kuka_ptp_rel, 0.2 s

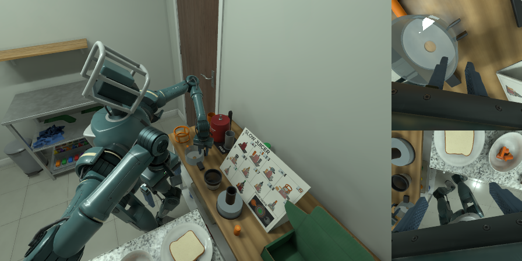R joints 139 64 -98 121 -52 109 -91, 299 -258 405, 0 0 -100, -45 -89 0, 110. L joints 94 56 -119 125 -103 68 -28, 347 221 69, 0 -1 -100, 99 -15 0, 32. Torso joints 415. Base. Camera 476 -579 939, -16 75 -65, 98 18 -4

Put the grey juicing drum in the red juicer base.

R: PTP_REL {A1 -0.03, A2 0.00, A3 -0.02, A4 -0.04, A5 -0.04, A6 -0.01, A7 -0.05}
L: PTP_REL {A1 -2.03, A2 -1.10, A3 -0.60, A4 -1.48, A5 -1.71, A6 -1.32, A7 0.12}
